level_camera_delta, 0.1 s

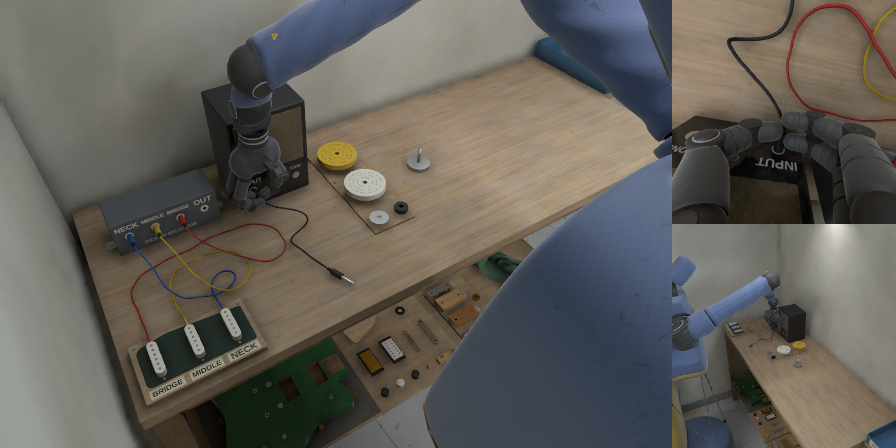R -175 774 843, -6 99 8, -79 1 -62, 0, tips 0 -13 158, 15 6 158, -15 11 160. Base. Camera 821, 0 71 70, 100 0 0

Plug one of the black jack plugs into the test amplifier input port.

R500500501500500500508t500495501i500510502m500506500 B500500500
